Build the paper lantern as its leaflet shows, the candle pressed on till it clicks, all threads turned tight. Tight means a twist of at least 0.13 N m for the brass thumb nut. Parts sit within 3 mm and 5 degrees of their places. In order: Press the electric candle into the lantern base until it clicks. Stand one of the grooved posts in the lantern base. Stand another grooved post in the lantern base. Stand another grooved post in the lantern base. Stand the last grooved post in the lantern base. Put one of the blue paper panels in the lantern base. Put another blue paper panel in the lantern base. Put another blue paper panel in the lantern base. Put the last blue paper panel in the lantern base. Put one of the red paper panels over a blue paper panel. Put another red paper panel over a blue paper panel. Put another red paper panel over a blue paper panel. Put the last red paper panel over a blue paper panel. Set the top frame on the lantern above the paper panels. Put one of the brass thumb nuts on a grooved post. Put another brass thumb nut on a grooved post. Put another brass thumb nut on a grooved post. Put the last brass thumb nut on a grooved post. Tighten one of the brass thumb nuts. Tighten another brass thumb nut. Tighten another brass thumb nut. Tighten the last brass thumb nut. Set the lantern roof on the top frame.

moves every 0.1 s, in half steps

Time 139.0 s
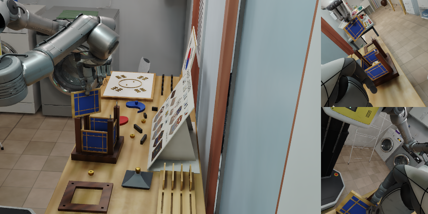C524 R442632581498600502443497582000t517541634i518558635m507548568r489547560e408592492 L444656669500600500491500600017t515473634i516425636m507454580r489456571e385627753

R462500544502442504500t501510497e547502554
R462502544502442502500t501510497
R462502546502440502500t501510497
R464500548502442504500t501510497
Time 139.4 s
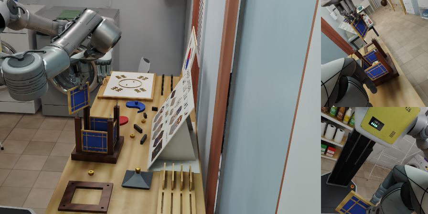C524 R435632589496600502416495554000t517541634i518558635m507548568r489547560e417593504 L444656669500600500491500600017t515473634i516425636m507454580r489456571e385628753

R473500553500444502500t501510497
R489502569500446502500t501510496
R506504580500452502500t501510496e549486610
R511514562500470502500t501510497e534470582
